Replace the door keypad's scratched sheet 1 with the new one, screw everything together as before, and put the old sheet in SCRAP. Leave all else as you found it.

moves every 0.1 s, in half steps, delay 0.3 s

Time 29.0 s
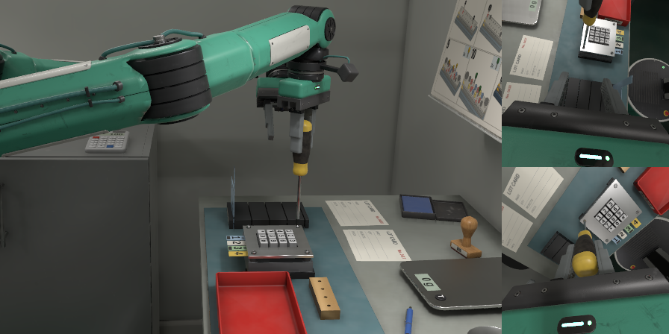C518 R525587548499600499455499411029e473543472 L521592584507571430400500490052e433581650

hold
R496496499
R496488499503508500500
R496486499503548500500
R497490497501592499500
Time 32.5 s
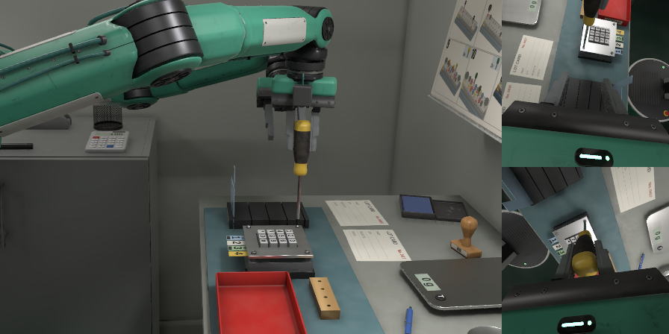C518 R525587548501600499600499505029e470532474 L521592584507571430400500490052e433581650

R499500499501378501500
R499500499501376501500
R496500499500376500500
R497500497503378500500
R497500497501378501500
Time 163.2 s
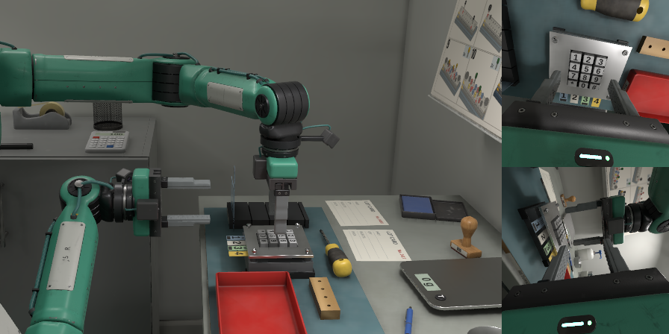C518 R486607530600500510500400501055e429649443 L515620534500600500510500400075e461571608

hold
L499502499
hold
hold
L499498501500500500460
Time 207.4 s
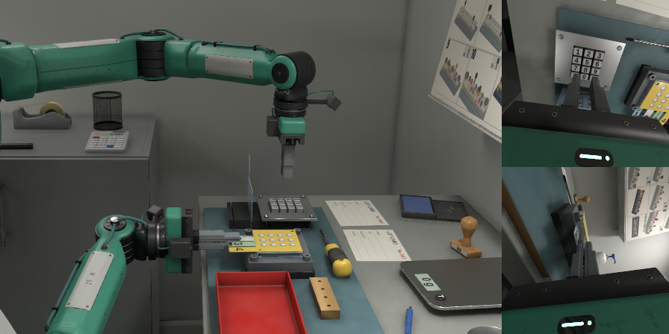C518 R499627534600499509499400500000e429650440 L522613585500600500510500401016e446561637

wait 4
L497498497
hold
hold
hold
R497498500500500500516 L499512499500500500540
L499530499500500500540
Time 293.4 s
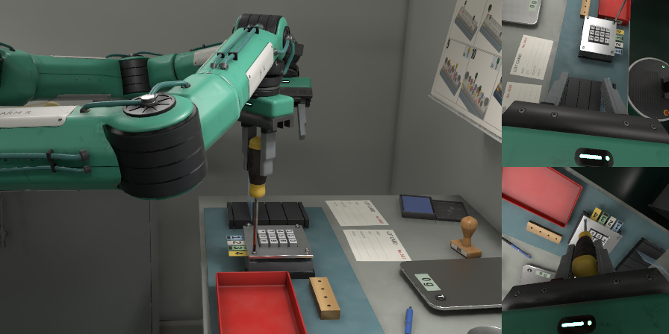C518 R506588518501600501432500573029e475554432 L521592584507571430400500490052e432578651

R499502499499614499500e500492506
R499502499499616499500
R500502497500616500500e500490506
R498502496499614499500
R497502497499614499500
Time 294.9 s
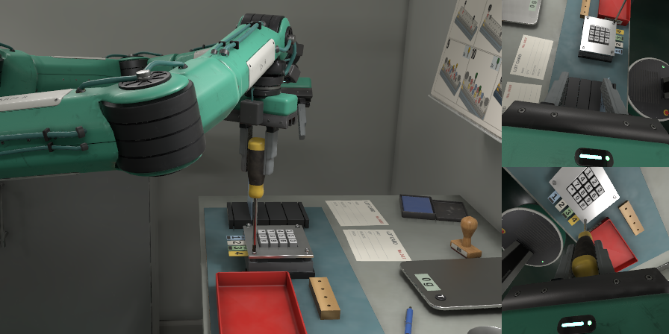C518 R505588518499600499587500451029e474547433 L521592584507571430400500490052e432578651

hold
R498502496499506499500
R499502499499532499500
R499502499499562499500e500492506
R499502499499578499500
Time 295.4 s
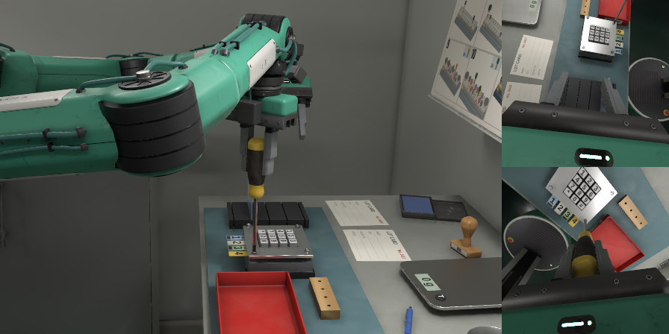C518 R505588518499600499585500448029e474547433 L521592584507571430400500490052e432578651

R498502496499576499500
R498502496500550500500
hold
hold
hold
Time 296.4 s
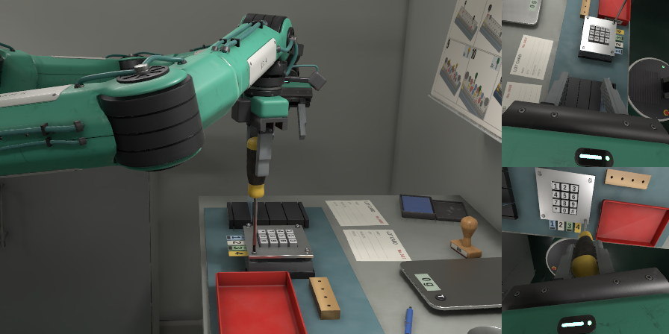C518 R505588518498600500524500403029e473545432 L521592585507571430400500490052e432578651

hold
hold
hold
R499502499500496500500
R499500499500490500500
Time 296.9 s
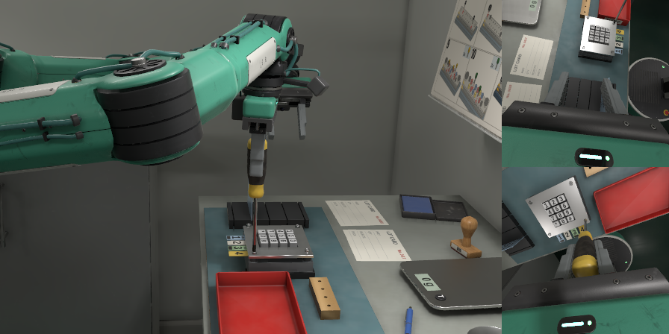C518 R505588518498600501490501401029e473544432 L521592585507571430400500490052e432578651

R497490497500490500500
R497480497500488500500
R497480500500452500500e500494508
R497488503500410500500e503502514
R497494509500388500500e506510520
R498496514500384500500e508512524
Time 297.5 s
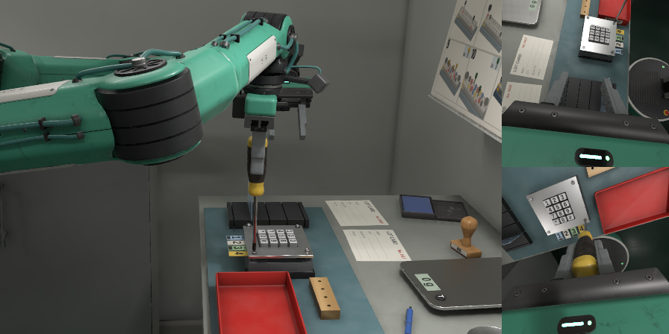C518 R505586518498600500500500400029e473543432 L521592584507571430400500490052e432578651

R496494521500384500500e508510530
R495492526500384500500e508510532
R495492531501382501500e506508534
R497492533501382501500e507508537
R495492534500384500500e507510539
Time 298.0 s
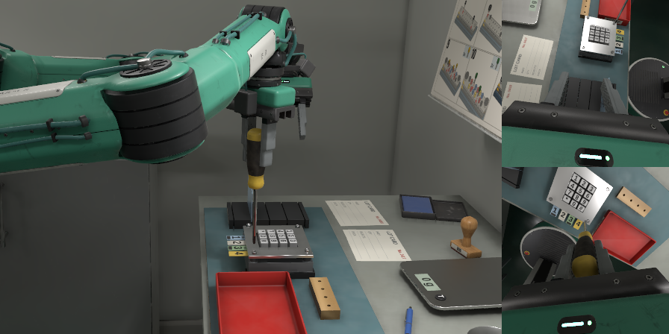C518 R505585522499600498579500438029e474545436 L521592584507571430400500490052e432578651

R494492538500384500500e504508537
R492494540501382501500e504506540
R494496538501382501500e502506535
R495498537501384499500e502508532
R495498534501384499500e502510532
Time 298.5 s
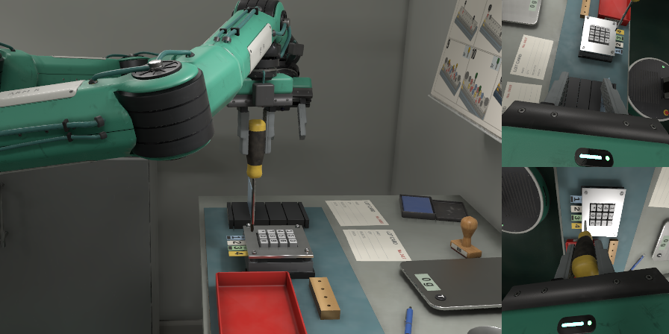C518 R504583532501600498588500548029e476546447 L521592584507571430400500490052e432578651

R495498531501382501500e502510532
R495498528501382501500e502510532
R495500523501384501500e502512527
R495500517500384500500e500510520
R497498511500382500500e500508514
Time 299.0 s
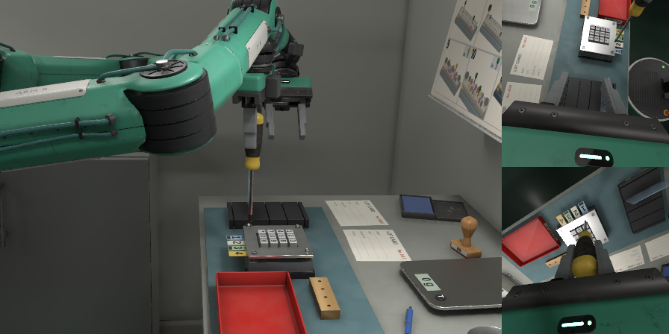C518 R503583542502600500501500600029e476548455 L521592584507571430400500490052e432578651

R496496507503390500500e502508510
R497498503501430501500
hold
R497498497500496500500
hold
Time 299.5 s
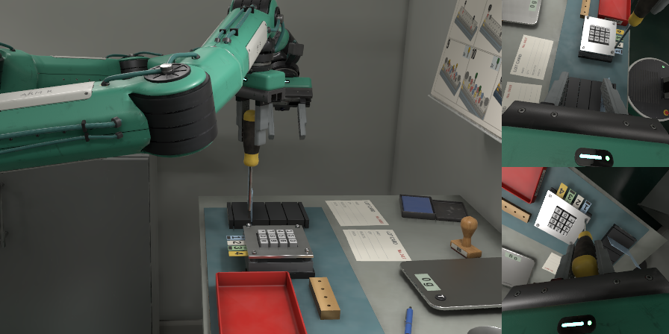C518 R503583546501600502416500554029e476550458 L521592584507571430400500490052e432578651

R497498497
R499508499
R500518500
R500522500
R499516499500506500500
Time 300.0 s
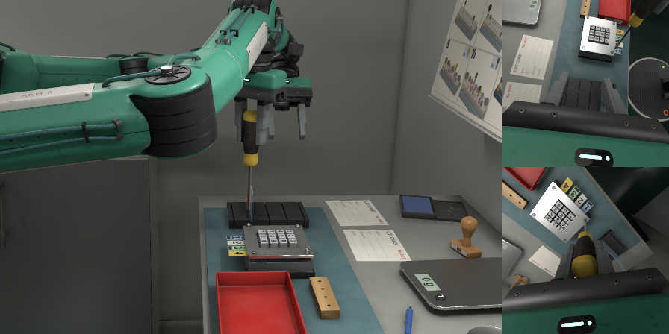C518 R503584546501600502413500550029e476550458 L521592584507571430400500490052e432578651

R497506497500548500500
R497502497501594499500e500498503
R500502497499618499500
R500502497500622500500
R500502497499622499500e499492507
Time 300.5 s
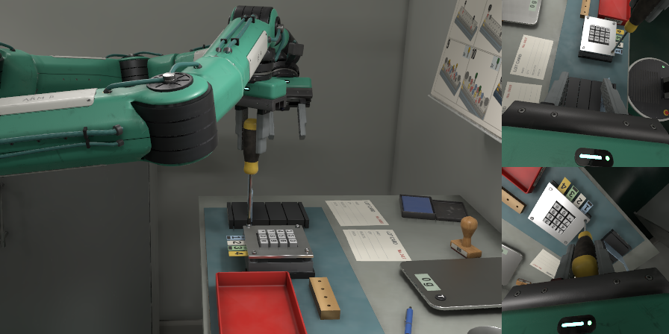C518 R503588546502600501427500568029e477552458 L521592584507571430400500490052e432578651

R497502497499624499500
R497502497499624499500
R498502496499622499500e499496504
R498502496499622499500
R498502496499624499500
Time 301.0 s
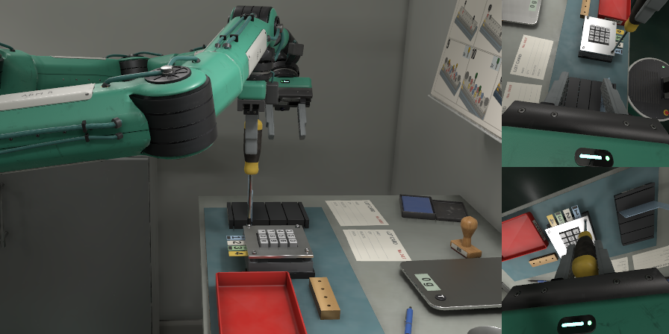C518 R503588546502600499527500596029e476550459 L521592584507571430400500490052e432578651

R498502496499624499500e499496504
R498502496499624499500
R498502496499624499500e499494504
R498502496499622499500
R498502496499622499500e499494501
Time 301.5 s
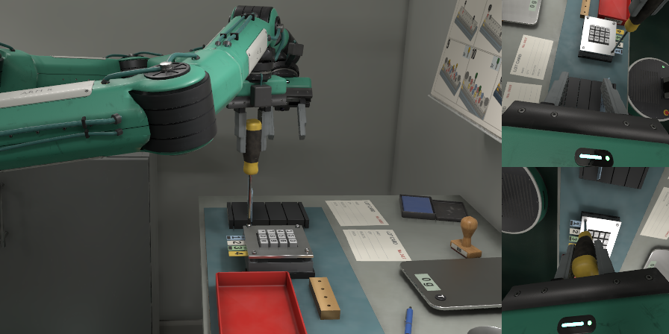C518 R503588546500600498598500519029e476548459 L521592584507571430400500490052e432578651

R500502497499624499500
R500502497500624500500e500496503
R500502497500622500500
R497502497499622499500e499490501
R497502497499624499500
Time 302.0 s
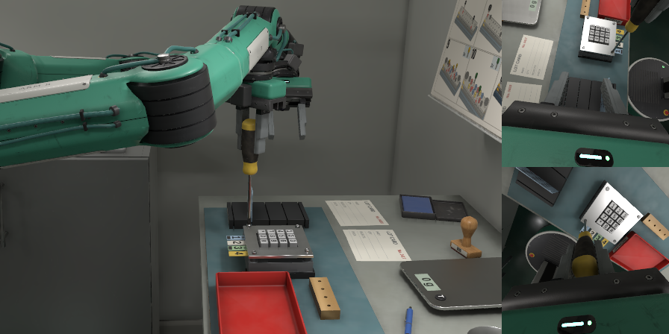C518 R503588546499600499570500428029e476547459 L521592585507571430400500490052e432578651

R497502497499624499500e499490499
R500502497500614500500
R499502499500574500500
R499502499500530500500
hold
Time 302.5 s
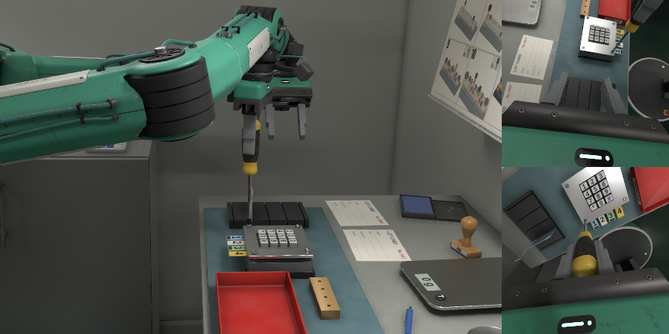C518 R503588546499600501458500409029e475544458 L521592584507571430400500490052e432577651

hold
R497492497
R497486497500492500500
R497484497500452500500e499496507
R497490497500406500500e500504508
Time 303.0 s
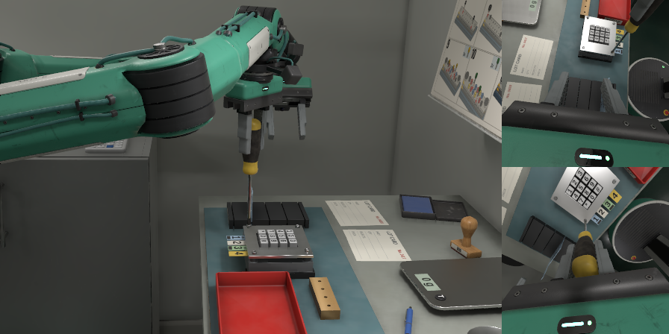C518 R503588546499600501439500421029e475543458 L521592584507571430400500490052e432578651

R497496497500382500500e502512510
R499498499501380501500
R500498497500380503500e502512510
R498498496499378501500
R497498497500378500500
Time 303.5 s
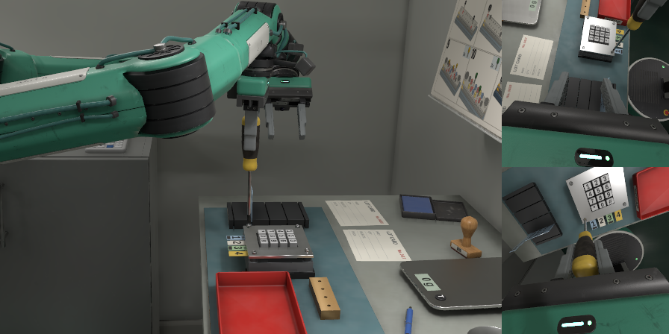C518 R503586546498600500512500401029e475545459 L521592585507571430400500490052e432578651

R497498497501378501500e502512504
R498498496501378501500
R500496497500378500500
R499498499500378500500e500506506
R499498499500378500500
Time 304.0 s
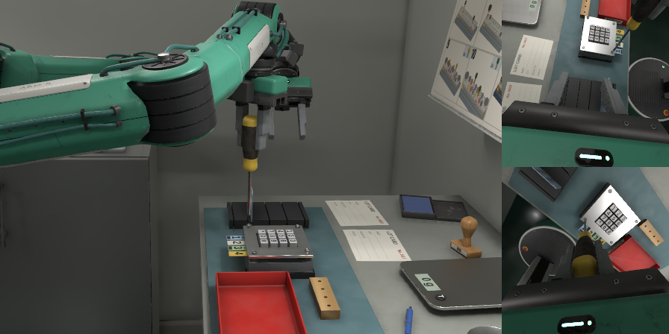C518 R503586546499600498594500465029e476547459 L521592585507571430400500490052e432577651

R497498497501378501500
R497498497501378501500e501508499
R500498497501380501500
R499496499500380500500
R499498499500378500500e502508504
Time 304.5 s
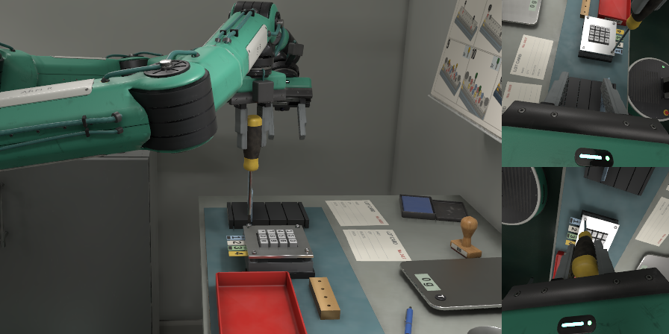C518 R503586546501600498580500560029e476549460 L521592585507571430400500490052e432578651

R499498499500378500500
R497498497501378501500
R497498497501378501500e501508499
R497498497501378501500
R499498499501386501500
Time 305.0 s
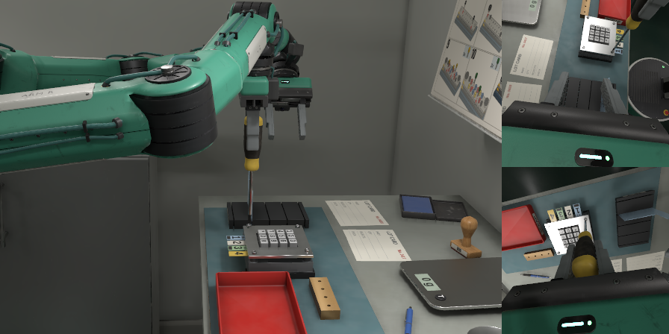C518 R503586546502600500473501596029e476551459 L521592585507571430400500490052e432578651

R497506500500426500500
R499514499500472500500
R497510497
R497504497500500500500
hold
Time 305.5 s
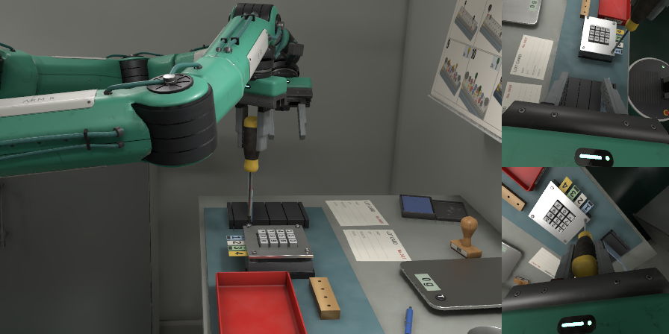C518 R503588546501600501413500550029e477553458 L521592585507571430400500490052e432578651

hold
R500502497500550500500e499494499
R500502497500598500500
R500500497500622500500
R497500497499622499500e499496504
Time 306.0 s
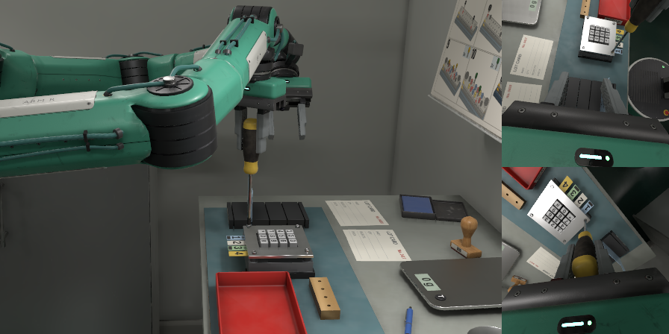C518 R503588546502600501420500560029e477553458 L521592585507571430400500490052e432578651

R497500497499624499500
R497500497499622499500
R499500499499622499500e497492506
R497500497499622499500
R497500497500622497500
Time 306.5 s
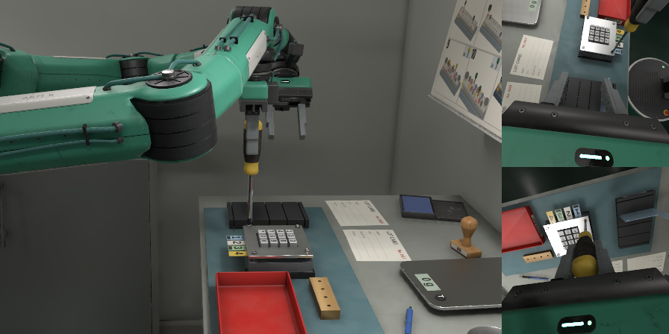C518 R503588546502600499517500599029e476552459 L521592584507571430400500490052e432578651

R498500496500622497500e500498506
R500500497500622500500
R500500497500622500500e499496504
R497500497499622499500
R497500497499622499500
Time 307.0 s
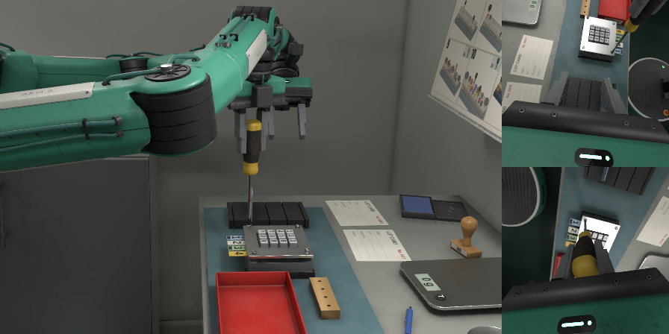C518 R503588546501600498596500529029e476550459 L521592584507571430400500490052e432577651

R497500497499622499500e499494501
R497500497499622499500
R497500497499622499500
R499500499500622500500e500496503
R499500499500622500500
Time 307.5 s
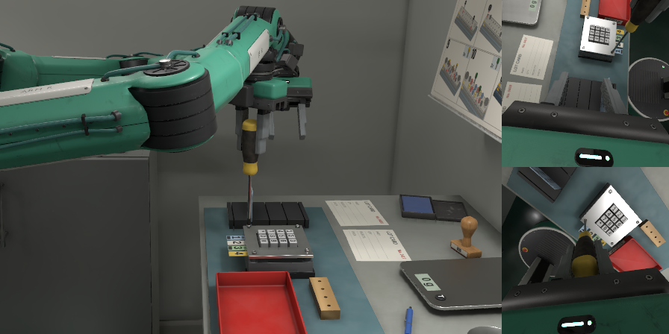C518 R503588546499600499569500428029e476548459 L521592584507571430400500490052e432578651

R497500497500622500500e499490499
R497500497499622499500
R499500499500614500500
R499492499500574500500
R497484497500520500500
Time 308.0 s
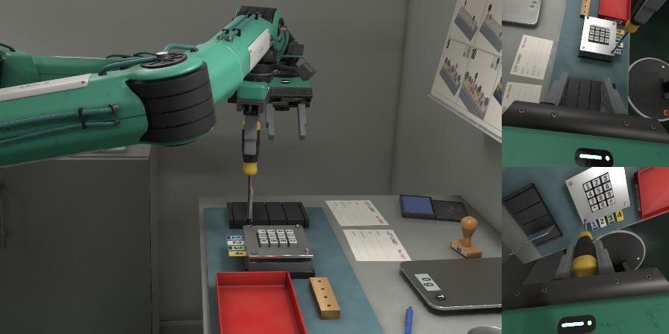C518 R503588546498600501467500406029e475546458 L521592584507571430400500490052e432578651

R497484497500456500500e499494507
R496490499500406500500e500502511
R499496499500382500500e502512510
R499498499501378501500
R498498496501378501500e503512511
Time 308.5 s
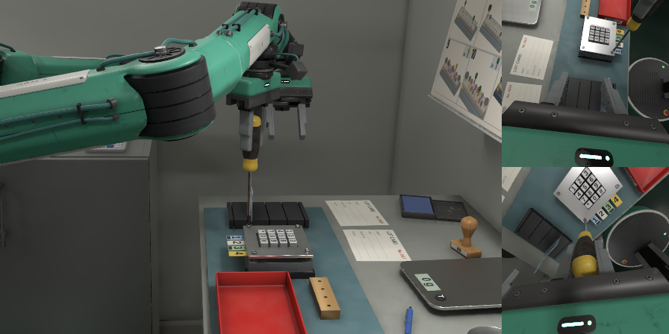C518 R503586546498600501458500409029e475544458 L521592584507571430400500490052e432578651

R498498496500378500500
R497496497500378500500e500506508
R497498497500378500500
R500498497500378500500
R500498497500378500500e500504503
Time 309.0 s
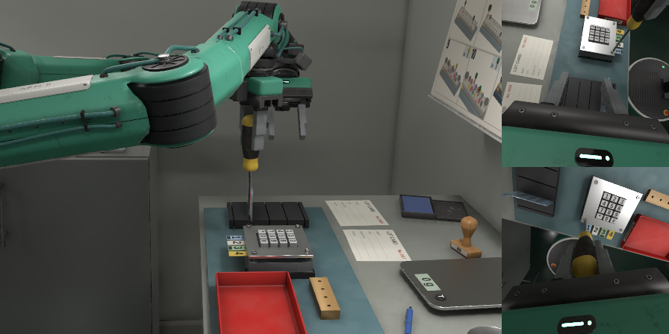C518 R503586546498600498570500429029e476547460 L521592584507571430400500490052e432578651

R499498499501378501500
R497496497501380501500
R497498497500380500500e501510501
R500498497500378500500
R500498497500378500500e502504504
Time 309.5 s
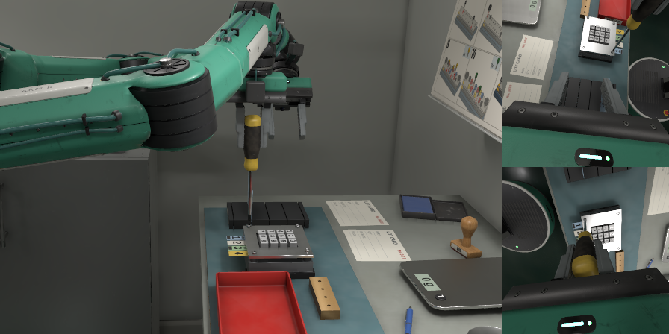C518 R503586546501600498595500530029e476549460 L521592585507571430400500490052e432578651

R499498499500378500500
R499496499501378501500
R497498497501378501500e501508499
R497498497501378501500
R497498497500378500500
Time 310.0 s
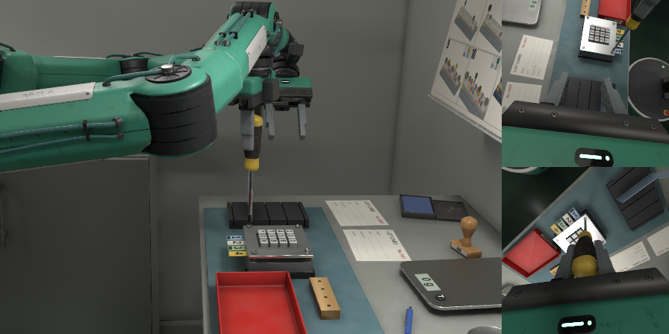C518 R503586546502600499516500599029e476551459 L521592585507571430400500490052e432578651

R497498500500378500500e500506500
R497500500501386501500
R499506499501426501500
R498514496
R497510497
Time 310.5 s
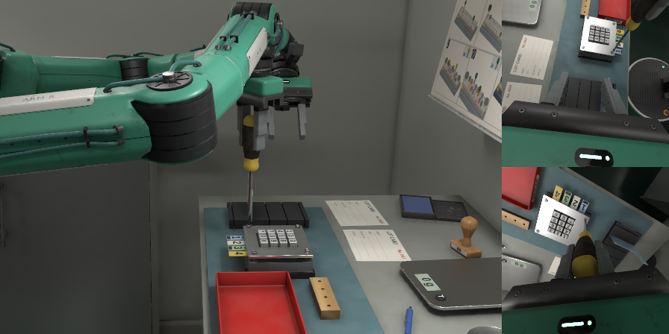C518 R503586546502600502420500561029e476552458 L521592585507571430400500490052e432578651

hold
R499500499500500500500
R499500499
R499500499500508500500
R497500497500548500500
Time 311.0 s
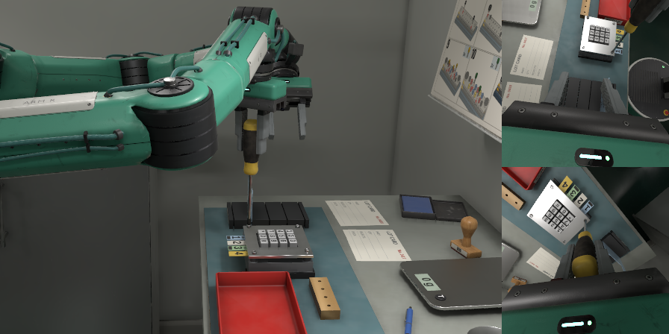C518 R503588546501600502413500550029e477554458 L521592584507571430400500490052e432578651

R497500497500594500500e500496506
R497500497500618500500
R499500499499622499500
R499500499499622499500e499496507
R500500497500622500500
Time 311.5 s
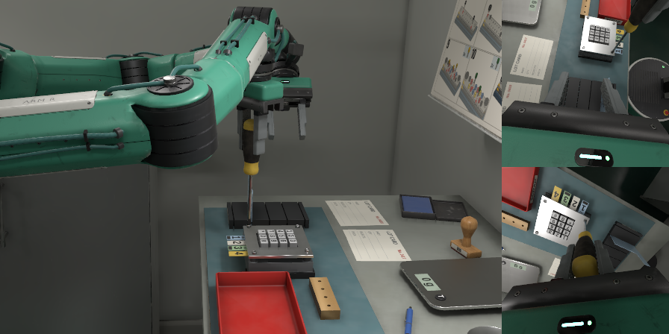C518 R503588546502600501444500583029e477553458 L521592584507571430400500490052e432578651

R498500496501622499500e500494506
R497500497500622497500
R497500497499622499500
R497500497499622499500e499496507
R498500496500622500500
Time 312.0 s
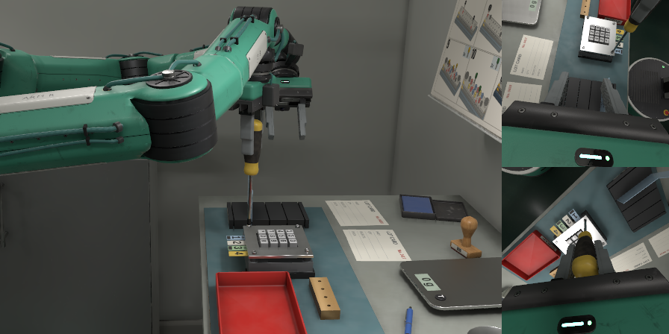C518 R503588546502600499558500582029e476551459 L521592584507571430400500490052e432578651

R497500497500622500500e499496501
R497500497499622499500
R499500499499622499500
R499500499500622500500e500496506
R497500497500622500500
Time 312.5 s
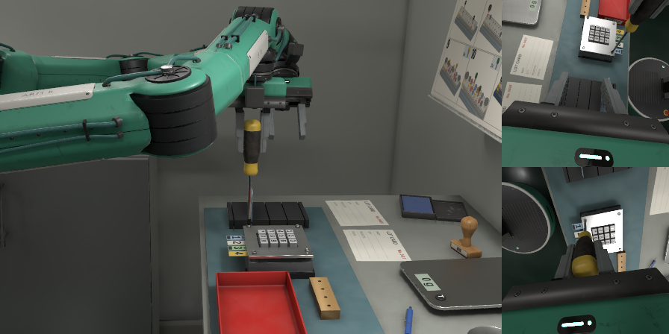C518 R503588546500600498600500497029e476550459 L521592584507571430400500490052e432578651

R497500497499622499500
R497500497499622499500e499494499
R499500499500622500500
R497502497500622500500
R499502499500622500500e499492499
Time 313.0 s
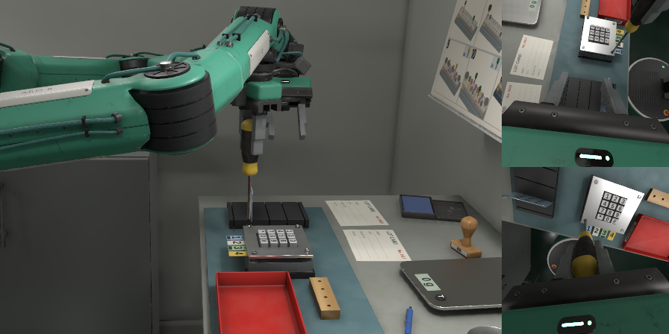C518 R503588546498600499542500409029e476549459 L521592584507571430400500490052e432578651

R499500499500614500500
R499492499500572500500
R499484499500520500500
R497484497500456500500
R496490499500406500500
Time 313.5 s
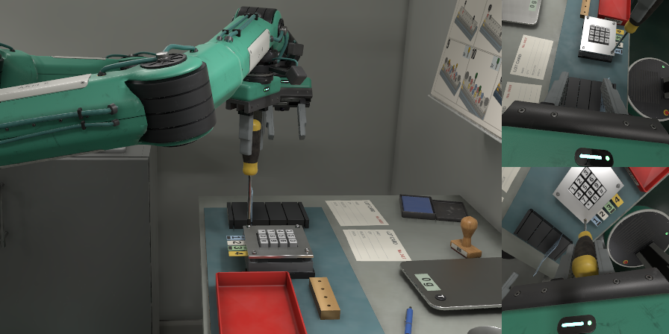C518 R503588546499600501443500418029e476546458 L521592584507571430400500490052e432578651

R497496497500384500500e502512510
R497498497500380500500
R497498497500378500500e500506506
R498498496499378501500
R500496497499378501500
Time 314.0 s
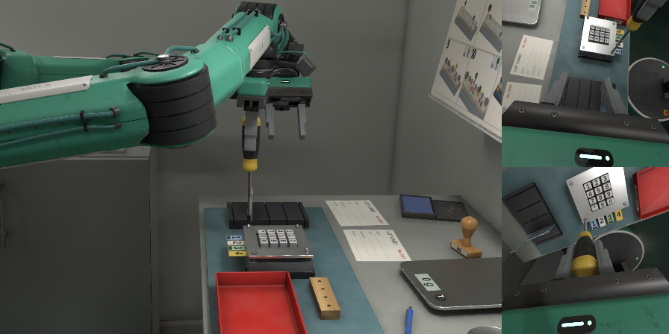C518 R503586546498600500511500401029e476547459 L521592585507571430400500490052e432578651

R499498499501378501500e502508510
R497498497501378501500
R498498496500378500500
R500498497500378500500e500506503
R499498499501378501500
